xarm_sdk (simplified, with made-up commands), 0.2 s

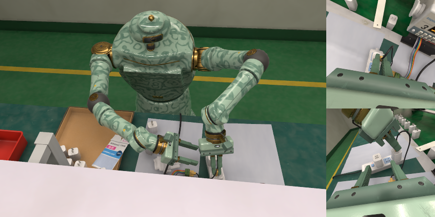R 682 220 847, -4 92 -40, 100 4 -1, 56. L 740 300 847, 49 11 -87, 21 -98 0, 8. Camera 1291 221 1776, -66 -12 -74, -12 99 -4
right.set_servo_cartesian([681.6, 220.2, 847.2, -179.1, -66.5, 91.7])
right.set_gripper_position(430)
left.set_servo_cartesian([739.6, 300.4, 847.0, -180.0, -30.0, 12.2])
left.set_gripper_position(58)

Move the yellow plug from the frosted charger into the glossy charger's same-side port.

right.set_servo_cartesian([682.9, 220.7, 846.2, -178.9, -66.5, 91.5])
left.set_servo_cartesian([740.3, 301.5, 833.3, -180.0, -29.0, 12.3])
left.set_gripper_position(0)
